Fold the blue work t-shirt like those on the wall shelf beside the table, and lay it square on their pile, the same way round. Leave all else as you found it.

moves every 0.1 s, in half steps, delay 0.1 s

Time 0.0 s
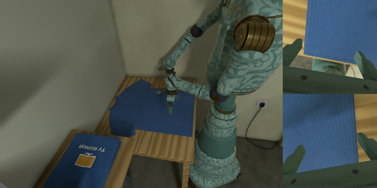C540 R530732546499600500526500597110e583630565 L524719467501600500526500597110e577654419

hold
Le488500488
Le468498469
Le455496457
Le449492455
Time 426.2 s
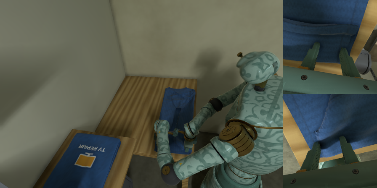C540 R540761414494599508527494596041e594715460 L498762420492600505473503404042e507702346

R500504504502502500496 L502506502502500500496
R500504506 L502504504
R500504508500500500497 L502504506500500500497
R502504508
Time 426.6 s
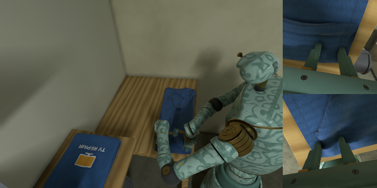C540 R540761414493599509527493596033e594715460 L498762420492600506473503404033e507702345

R502504506502500500496 L502504504502500500496
R502504504 L502506504
R502504506502500500497 L502506504500500498497
L504504506500500498500
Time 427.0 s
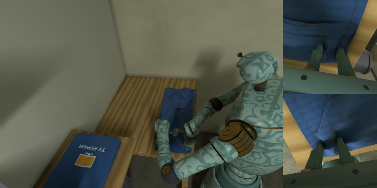C540 R540761415493599509527493596027e594715461 L499762421492599506473503404027e507702346

R500504506500500500497 L504504506502500500496
R500504506 L502506504502500500500
R502504506502500500496 L502506504500500500497
R502504508 L502504506
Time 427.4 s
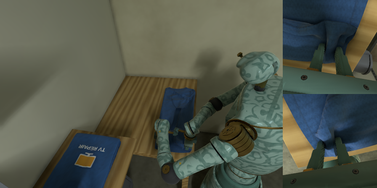C540 R540761415493599508527494596020e594716462 L499762422492600506473503404020e507703347

R502506508500500498496 L502504506500500500496
L502504504
R502504506502500500497 L502504504502500500497
R502504508 L502506506
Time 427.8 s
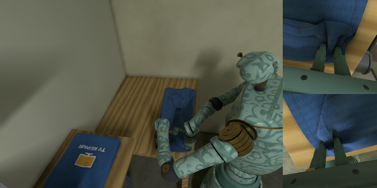C540 R540761416494599508527494596015e595716463 L499762423492600505473503404014e507703348

R502504508502500500493 L504504506502500498493
R502504508500500500493 L504504506500500498493
R502504508 L502504506500500500495
L502504506
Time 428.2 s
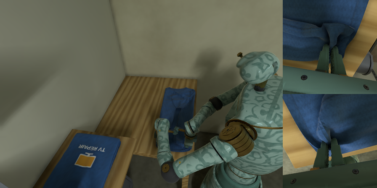C540 R541761417493599509527494596008e595716464 L499762424493600506474503404006e507703349

hold
R500506502
L500506500
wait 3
R502494506 L502494504
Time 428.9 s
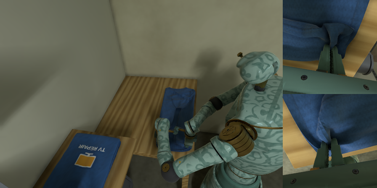C540 R541761418493599508527494596008e595716464 L499762424492600506474504404003e507703349

R502482510500500502500 L502482508500500502500
R502472512498500504500 L504472510
R504468510498500504500 L506466510498500502500
R506466508498500504500 L504464508498500504500
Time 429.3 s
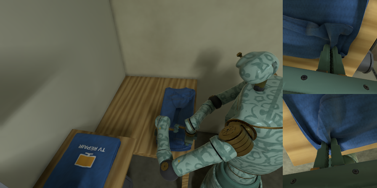C540 R541757420491599508527495596007e595715467 L500758426491599506474503404003e506702350

R504464510498500504500 L504464510
R504464512498500504500 L504464510498500502500
R504464510498498504500 L504464510498498502500
R504466510 L504464510
